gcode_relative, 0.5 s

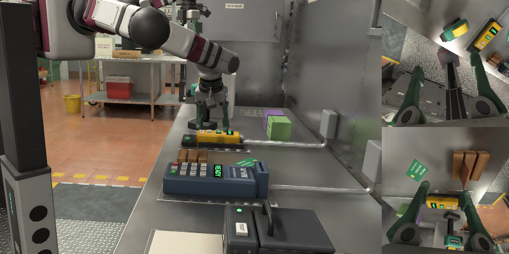R 320 -424 129, 24 13 -96, -51 86 -1, 66. L 523 -63 355, 0 0 -100, 0 -100 0, 100. Camera -361 -1099 397, 64 72 -28, 76 -65 3

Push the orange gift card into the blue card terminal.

T1 G91 G1 X-28.7 Y21.9 Z-11.4 A-7.6 B10.9 C10.8 S66.2
